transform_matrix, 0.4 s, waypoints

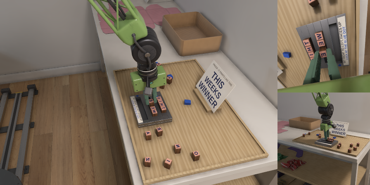R 877 -24 47, 11 1 -99, -99 -6 -11, 17. Camera 725 -653 651, 13 75 -65, 98 -17 -1
matrix: 0.060 -0.992 0.108 0.877 -0.998 -0.060 0.008 -0.024 -0.001 -0.108 -0.994 0.047; gripper: 0.017

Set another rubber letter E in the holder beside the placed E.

matrix: 0.061 -0.992 0.108 0.878 -0.998 -0.061 0.008 -0.024 -0.001 -0.108 -0.994 0.042; gripper: 0.011
